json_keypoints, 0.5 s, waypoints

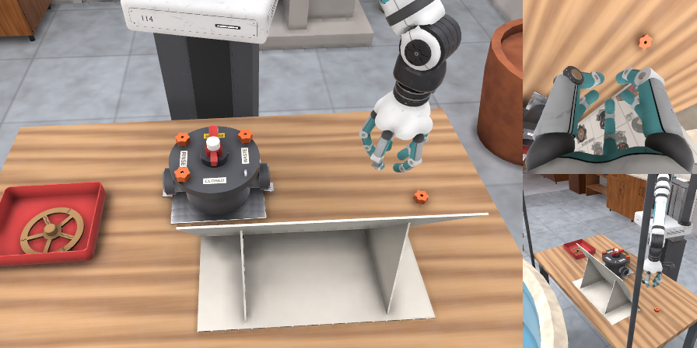R 377 500 129, 0 -1 -100, 100 5 0, 40, tips 0 -28 146, 27 -8 147, 17 23 147, -16 23 147, -26 -8 147. Camera 969 345 724, -64 -11 -76, -17 99 1
{"arm": {"points": [377.8, 501.2, 248.8, 347.5, 499.0, 129.0, 407.3, 501.9, 128.7], "thumb": [0.0, -27.7, 146.4], "index": [26.7, -8.4, 146.5], "middle": [16.7, 22.8, 146.9], "ring": [-16.3, 22.6, 146.6], "little": [-26.0, -8.2, 146.8]}}

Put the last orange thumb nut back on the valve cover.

{"arm": {"points": [374.0, 596.5, 185.7, 348.9, 580.7, 65.7, 399.0, 613.5, 65.8], "thumb": [0.0, -27.4, 146.4], "index": [26.8, -8.3, 146.5], "middle": [16.8, 22.8, 146.8], "ring": [-15.9, 22.0, 146.5], "little": [-26.2, -8.2, 146.8]}}
